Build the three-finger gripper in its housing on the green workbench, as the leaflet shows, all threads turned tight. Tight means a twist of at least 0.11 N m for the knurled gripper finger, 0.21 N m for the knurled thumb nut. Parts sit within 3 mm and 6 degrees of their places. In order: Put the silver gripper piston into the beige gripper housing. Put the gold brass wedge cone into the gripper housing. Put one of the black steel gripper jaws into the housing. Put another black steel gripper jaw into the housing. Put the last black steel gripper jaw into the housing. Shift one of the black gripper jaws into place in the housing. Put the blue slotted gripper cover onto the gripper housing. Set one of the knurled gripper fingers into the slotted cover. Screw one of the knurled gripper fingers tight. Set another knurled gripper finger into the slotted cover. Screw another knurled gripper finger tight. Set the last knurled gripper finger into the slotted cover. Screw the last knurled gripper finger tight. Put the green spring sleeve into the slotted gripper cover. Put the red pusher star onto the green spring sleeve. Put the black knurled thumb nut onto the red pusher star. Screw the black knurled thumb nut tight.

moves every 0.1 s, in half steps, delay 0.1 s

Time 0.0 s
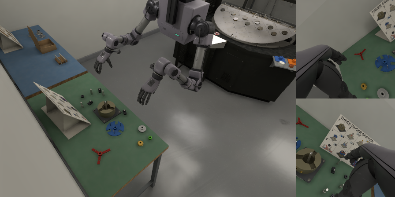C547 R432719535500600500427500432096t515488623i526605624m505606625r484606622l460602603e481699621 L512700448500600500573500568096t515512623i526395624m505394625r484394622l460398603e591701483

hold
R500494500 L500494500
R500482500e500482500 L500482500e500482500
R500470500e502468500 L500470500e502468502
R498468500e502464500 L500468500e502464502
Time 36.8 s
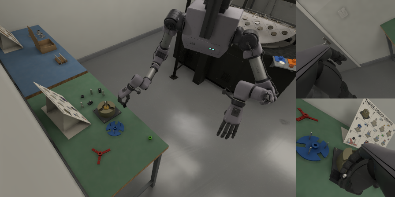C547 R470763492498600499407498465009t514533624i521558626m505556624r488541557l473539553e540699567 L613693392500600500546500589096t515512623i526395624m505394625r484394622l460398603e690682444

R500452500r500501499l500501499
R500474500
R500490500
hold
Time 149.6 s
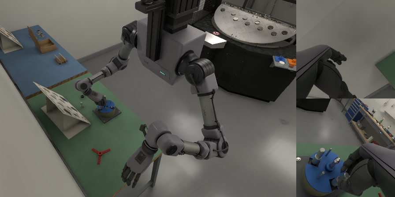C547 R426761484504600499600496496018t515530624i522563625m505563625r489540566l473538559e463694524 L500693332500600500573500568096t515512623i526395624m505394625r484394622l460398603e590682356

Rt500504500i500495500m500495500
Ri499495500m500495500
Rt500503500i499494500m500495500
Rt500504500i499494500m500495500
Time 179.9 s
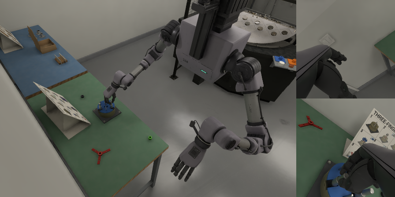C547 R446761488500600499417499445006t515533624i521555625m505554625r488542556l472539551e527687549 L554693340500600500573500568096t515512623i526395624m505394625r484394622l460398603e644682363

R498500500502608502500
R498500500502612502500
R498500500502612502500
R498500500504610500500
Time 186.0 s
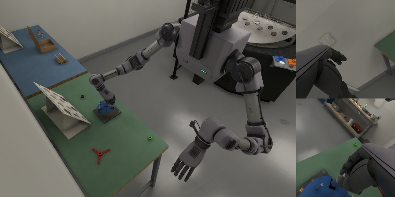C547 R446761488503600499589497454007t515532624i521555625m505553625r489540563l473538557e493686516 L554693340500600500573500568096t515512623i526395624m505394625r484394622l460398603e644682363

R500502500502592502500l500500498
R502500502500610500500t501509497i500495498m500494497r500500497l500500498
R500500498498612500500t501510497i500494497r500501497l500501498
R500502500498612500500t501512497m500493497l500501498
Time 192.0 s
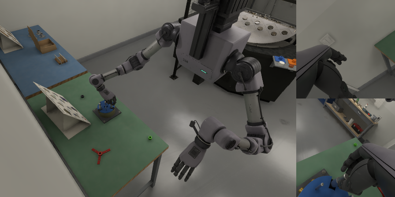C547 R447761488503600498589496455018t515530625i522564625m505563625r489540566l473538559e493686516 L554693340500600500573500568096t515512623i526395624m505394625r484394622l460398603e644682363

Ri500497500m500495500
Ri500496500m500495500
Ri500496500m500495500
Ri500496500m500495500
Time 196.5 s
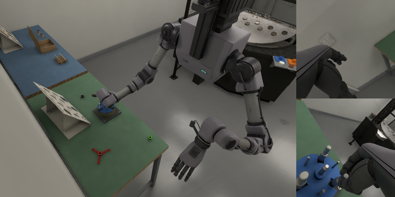C547 R446762489501600502530498595007t515531624i521554625m505553626r488542556l472540551e511698495 L554693340500600500573500568096t515512623i526395624m505394625r484394622l460398603e644682363

R500500498500474500500t500499500
R500502498500436500500t500499500i500501500m500501500
R502502498500404500500t500496500i500504500m500504500
R504502500500390502500t500494500i501509501m500511500r500499503l500499503
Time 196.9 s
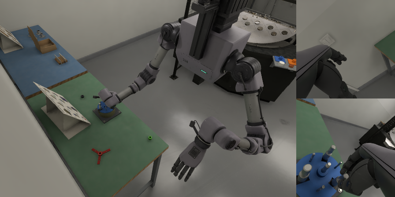C547 R445762488501600502506498600010t515530624i521556624m505555625r488542557l472539551e516700497 L553693340500600500573500568096t515512623i526395624m505394625r484394622l460398603e644682363

R502500500498390502500t500494500i501513501m500513500r500499505l500499504
R500498500498388502500t500497500i501509501m500509500r500499506l500498505
R500498500500386502500t501500500i500503500r500499506l500499505
R500500500498388502500t500502500
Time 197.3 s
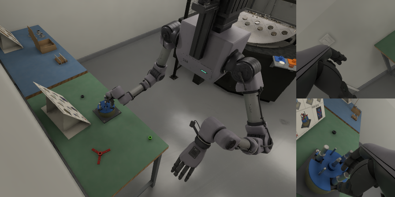C547 R446762488500600502431499572029t515524624i522568625m505567625r489541561l473538555e533703512 L554693340500600500573500568096t515512623i526395624m505394625r484394622l460398603e644682363

R500500498496388502500
R500498500496388502500r500500501l500500501
R500498500498388502500
R500498500496394502500
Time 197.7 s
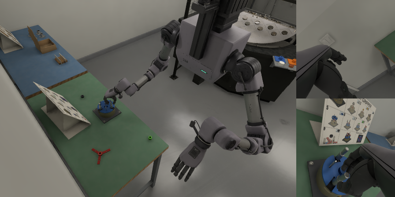C547 R446762488499600501400499497027t515526624i522568625m505568625r489540565l473537559e537696534 L554693340500600500573500568096t515512623i526395624m505394625r484394622l460398603e644682363

R500498500496402500500
R500496500498406500500
R498498500498410500500
R498502500498416498500
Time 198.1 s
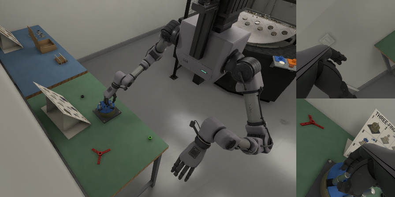C547 R446762488498600499429498430027t515526624i522568625m505568625r489540566l473537559e526686549 L554693340500600500573500568096t515512623i526395624m505394625r484394622l460398603e644682363

R498506500498414498500
R500510500498416498500
R500512498498410498500
R498516498498396498500
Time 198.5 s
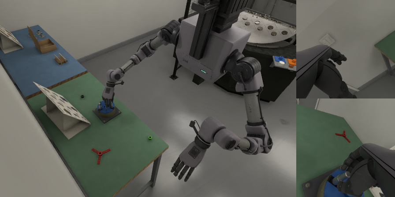C547 R446764488499600499483499401027t515526624i522568625m505568625r489540566l473537559e511680549 L554693340500600500573500568096t515512623i526395624m505394625r484394622l460398603e644682363

R498516498498390498500
R500518498498390496500
R502512496500418496500
R503502494500462496500
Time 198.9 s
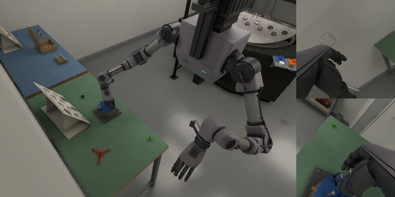C547 R446768489500600498559498419027t515526624i522568625m505568625r489540566l473537559e498686527 L554693340500600500573500568096t515512623i526395624m505394625r484394622l460398603e644682363

hold
hold
hold
hold
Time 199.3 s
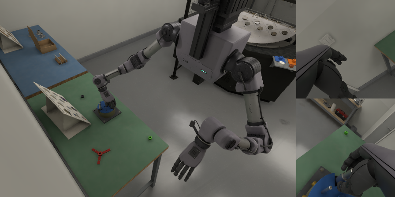C547 R446768488502600498571497430027t515526624i522568625m505568625r489540566l473537559e495686520 L554693340500600500573500568096t515512623i526395624m505394625r484394622l460398603e644682363

R500500500t500502500i500498500m500498500
Rt500505500i500496500m500495500
Ri500496500m500495500
Rt500505500i500495500m500495500
Rt500499500i500495500m500495500
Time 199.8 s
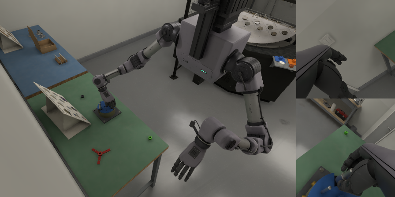C547 R446768488503600498571497430020t515529625i522564625m505564625r489540566l473537559e495686520 L554693340500600500573500568096t515512623i526395624m505394625r484394622l460398603e644682363

Ri500495500m500495500
Ri500495500m500495500
Ri500500499m500495500
Ri500501500m500495500
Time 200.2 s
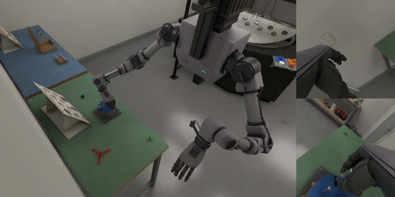C547 R446768488503600498571497430015t515528625i522559626m505558625r489540566l473537559e495686520 L554693340500600500573500568096t515512623i526395624m505394625r484394622l460398603e644682363

Rt501503499i500498499m500499499
Rt501512497i499493499m500496497r500500499l500500499
Rt501516496i499492498m500494496r500500497l500500497
R500500500500508500500t501513497
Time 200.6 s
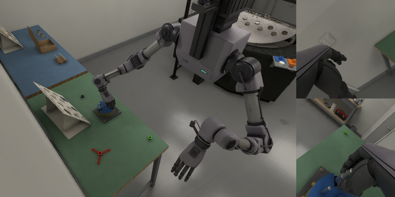C547 R446768488503600498571497430013t515529624i521558625m505556625r489540566l473537559e495686520 L554693340500600500573500568096t515512623i526395624m505394625r484394622l460398603e644682363

R500500500500536500500t502514496i499492497r500500497l500500498
R500500500500566500500t502516495i499491497m500492497r500500497l500500498
R500500500500580500500t502518495l500500498
R500500500500582500500t503520494i499489496m500491496r500500497l500500498
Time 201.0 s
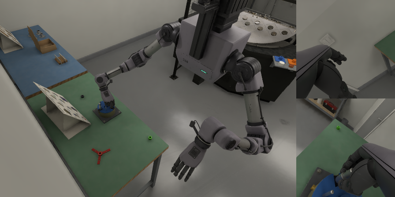C547 R446769488502600498552497414011t514530624i521558625m505556625r489540562l473537556e499686528 L554693340500600500574500568096t515512623i526395624m505394625r484394622l460398603e644682363

R500500500500580500500t503522492i499488495m500490495l500501498
R502500502500576502500t503523492r500501497l500501498
R502500502500576502500l500501498
R502500502500576502500r500501498
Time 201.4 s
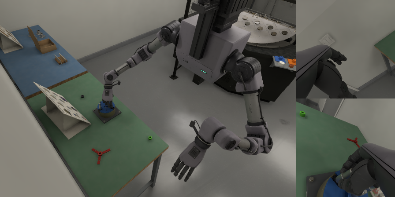C547 R446769488501600498495498400010t514531624i521557625m505555625r489540558l473538553e509683543 L554693340500600500573500568096t515512623i526395624m505394625r484394622l460398603e644682363

R500502500500574502500
R500502500500574502500r500501499l500501499
R500500502500576500500
R500500502500576502500t507523492m500489494r500502499l500501499
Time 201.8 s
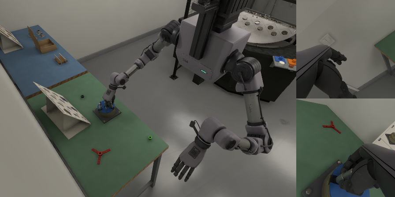C547 R446769488500600498443499418010t512531624i521557625m505556625r488541556l473539552e522686547 L554693340500600500573500568096t515512623i526395624m505394625r484394622l460398603e644682363

R500500500500576502500
R502500500500568502500
R500500500502542502500t510522492
R500500500502516502500
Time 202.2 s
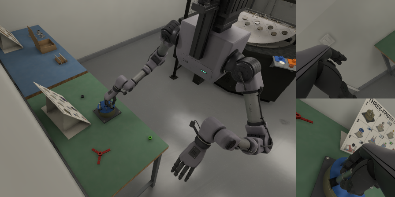C547 R446768488499600498409498458010t509532624i521557625m505556625r488543555l472540551e533693540 L554693340500600500573500568096t515512623i526395624m505394625r484394622l460398603e644682363

Rt512522492i499488495
hold
Rt508516495i499490496m500494497
Rt502505499i500497499m500498499
Rt499500500i500501500m500501500
Rt500499500m500501500
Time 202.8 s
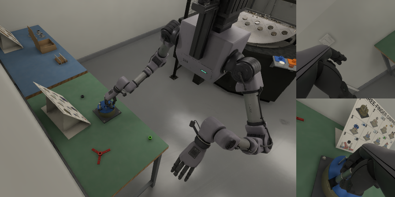C547 R445768488498600499407497465011t510531624i521559625m505555624r488543555l472540551e534694539 L553693340500600500573500568096t515512623i526395624m505394625r484394622l460398603e644682363

Rm500501500
Rt501499500i500501500m500501500
Rt501497500i500503500m500504500
Rt502493500i501508500m500511500r500498503l500499503
Rt503494500m500513500r500499505l500499504
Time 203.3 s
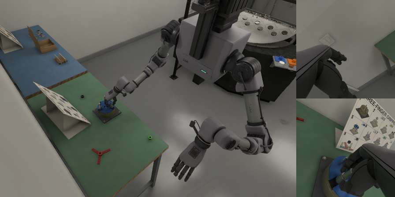C547 R446768488498600499406497465017t511528624i522562625m505559625r488543555l472540551e535694538 L554693340500600500573500568096t515512623i526395624m505394625r484394622l460398603e644682363

Rt503498500m500507500r500499505l500499504
R500494502t502502500r500499506l500499505
R500474502t502502500r500499505l500499504
R500452502r500499504l500499503
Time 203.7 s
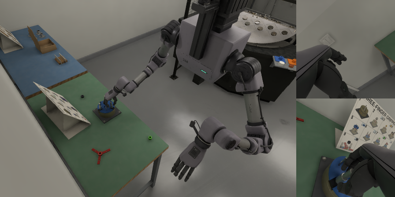C547 R446767488498600499406497465028t514525624i522568625m505569625r489541563l473538557e534694539 L554693340500600500573500568096t515512623i526395624m505394625r484394622l460398603e644682363

R500440500l500500502
R508440497500502498500l500500501
R539464490500512498500
R570494482500524500500
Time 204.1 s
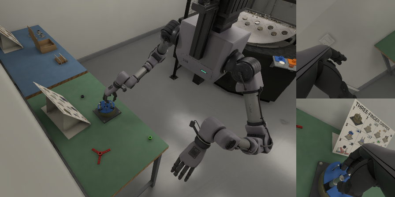C547 R447755488498600499406498466028t515525624i522568625m505568625r489540565l473538559e533690546 L553693340500600500573500568096t515512623i526395624m505394625r484394622l460398603e644682363

R593520476500530500500r500500501
R591538476500530500500
R577556481500526498500
R560572485500518498500
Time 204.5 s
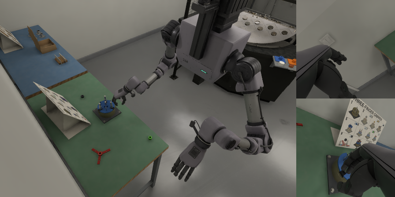C547 R466760483498600499401498487028t515525624i522568625m505568625r489540566l473538559e552695537 L554693340500600500573500568096t515512623i526395624m505394625r484394622l460398603e644682363

R537580490500510500500
R523582495500508500500
R510572497
R504556498
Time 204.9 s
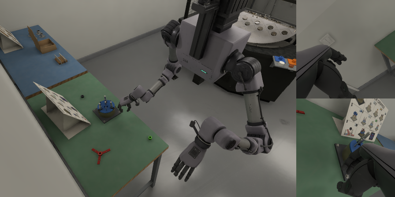C547 R473777481498600500400498496028t515525624i522568625m505568625r489540566l473538559e561698526 L554693340500600500573500568096t515512623i526395624m505394625r484394622l460398603e644682363

R502530500
hold
hold
hold
hold
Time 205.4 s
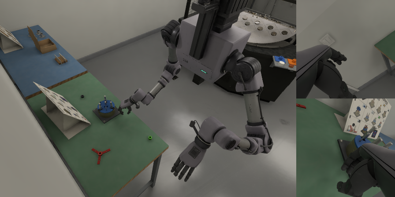C547 R473783481498600500400498496028t515525624i522568625m505568625r489540566l473538559e559699523 L554693340500600500573500568096t515512623i526395624m505394625r484394622l460398603e644682363

B499507503
B496519509
B492533515
B489544519
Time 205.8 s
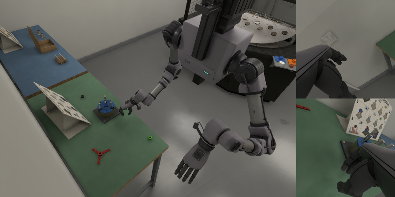C547 R477782476498600500400498494028t515525624i522568625m505568625r489540566l473538559e562699521 L560693336500600500572500569096t515512623i526395624m505394625r484394622l460398603e647682362

B487552522
B486558525
B485561527
B485560526
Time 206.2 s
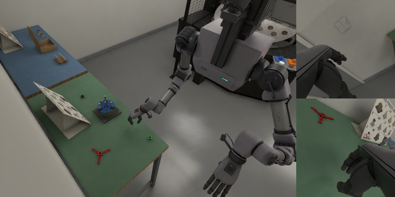C547 R497783455498600499401498487028t515525624i522568625m505568625r489540566l473538559e577699507 L589693321500600500567500574096t515512623i526395624m505394625r484394622l460398603e673682354

B486556525
B487549522
B489542518
R498500502 B492531514
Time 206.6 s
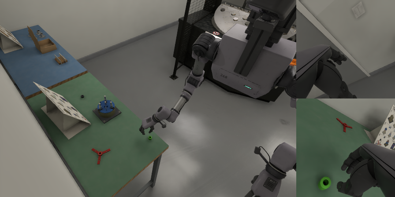C547 R518783436498600499402498480028t515525624i522568625m505568625r489540566l473538559e595699492 L620693309500600500562500579096t515512623i526395624m505394625r484394622l460398603e702682347

B496519509
hold
hold
hold
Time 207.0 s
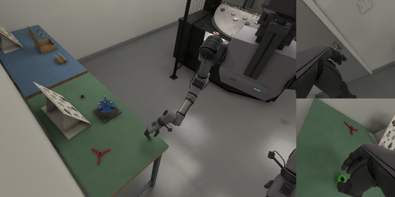C547 R525783430498600499403498478028t515525624i522568625m505568625r489540566l473538559e602699487 L629693306500600500560500580096t515512623i526395624m505394625r484394622l460398603e714682345

hold
hold
hold
R493516505t500498500i500502500m500502500
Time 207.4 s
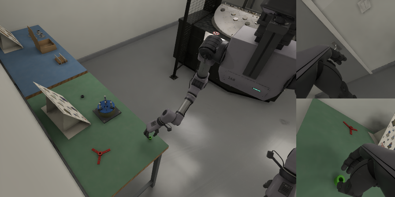C547 R524783430498600499403498478028t515525624i522568625m505568625r489540566l473538559e602699487 L629693306500600500560500580096t515512623i526395624m505394625r484394622l460398603e713682345

R489532509t500496500i500505500m500504500
R491534505
R498530502
R502518500
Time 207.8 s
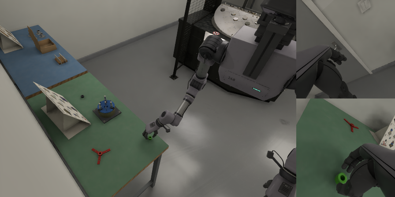C547 R523789431498600499403498478035t515522624i523572625m505572625r489540566l473538559e599700486 L629693306500600500560500580096t515512623i526395624m505394625r484394622l460398603e713682345

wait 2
Rt500501501i500498500m500499501
Rt500504501i500495500m500496501
Rt500505500
Rt500506500i500495500m500494500
